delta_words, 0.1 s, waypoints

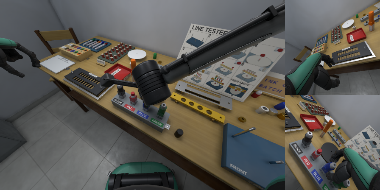R 23 316 227, 0 100 -1, 20 1 98, 35, tips 15 21 125, 24 72 125, 7 72 126, -10 40 66, -21 39 60. L -436 222 305, 0 100 0, -16 0 -99, 47, tips 15 -16 124, 24 -77 125, 7 -78 126, -10 -40 66, -21 -39 60. Base. Camera 428, 0 78 63, 100 -1 0

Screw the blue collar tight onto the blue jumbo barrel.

R left 2 tipaway 0 close 6t500506500i500495500m500494500r500500499l500500500 L up 1 near 1 open 1t500499499i500500500m500500500r500499499l500500500 B500500501
